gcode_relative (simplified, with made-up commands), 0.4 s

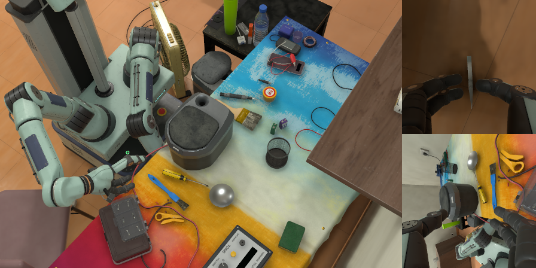R 499 -333 855, 28 77 -57, -19 -54 -82, 97, tips 0 -58 177, 15 64 177, -15 59 179. L 458 -77 27, 0 0 -100, 92 39 0, 24, tips 0 24 159, 15 -22 160, -15 -22 160. Camera 1104 -688 2341, -30 35 -89, 82 58 -4

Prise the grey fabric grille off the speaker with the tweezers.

T1 G91 G1 X0.0 Y0.0 Z0.0 A0.0 B0.0 C0.0 S96.8
T2 G91 G1 X0.9 Y3.7 Z-6.8 A0.0 B0.0 C0.0 S23.9
